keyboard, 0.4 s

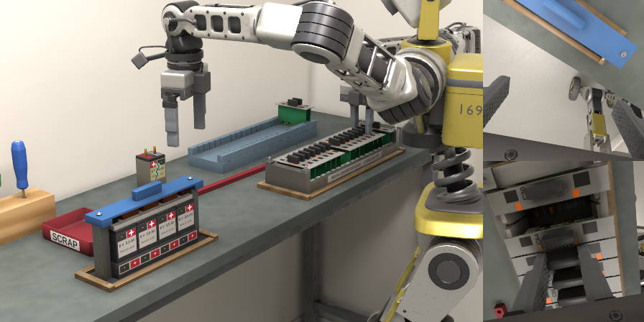R 317 606 2079, 3 100 5, 78 1 -63, 31. L -106 422 1441, 0 100 0, 35 0 94, 110. Base. Camera 687, 0 32 95, 100 1 0

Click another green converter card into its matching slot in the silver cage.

R> z19
